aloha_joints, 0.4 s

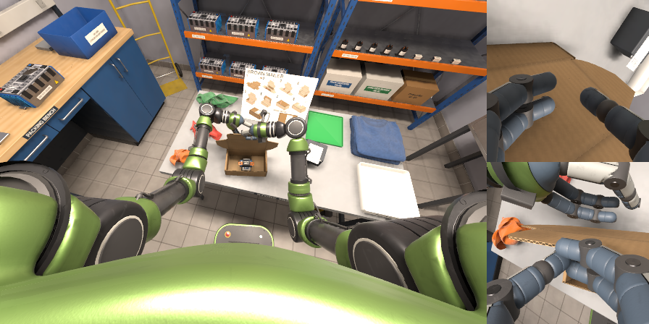R joints -9 7 116 66 -86 100, 532 15 267, 35 51 -79, 23 -86 -46, 0, tips 0 -6 144, 12 -1 143, -12 5 146. L joints -1 26 69 81 -90 107, 602 7 171, -14 -65 -75, 15 -76 63, 20, tips 0 19 146, 12 -18 147, -12 -18 147. Torso joints 703. Base. Camera 95 3 869, 45 3 -89, 6 -100 0
[-0.026, 0.452, 1.197, 1.405, -1.570, 1.861, 0.16, 0.000, 0.019, 0.146, 0.012, -0.018, 0.147, -0.012, -0.018, 0.147, -0.159, 0.124, 2.016, 1.150, -1.507, 1.742, 0.00, 0.000, -0.006, 0.144, 0.012, -0.001, 0.143, -0.012, 0.005, 0.146, 0.703, 0.000, 0.000, 0.000]

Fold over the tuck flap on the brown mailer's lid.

[-0.025, 0.458, 1.185, 1.405, -1.570, 1.857, 0.16, 0.000, 0.019, 0.146, 0.012, -0.018, 0.147, -0.012, -0.018, 0.147, -0.269, -0.035, 2.095, 0.931, -1.380, 1.673, 0.00, 0.000, 0.014, 0.132, 0.012, -0.012, 0.138, -0.012, -0.011, 0.137, 0.703, 0.000, 0.000, 0.000]
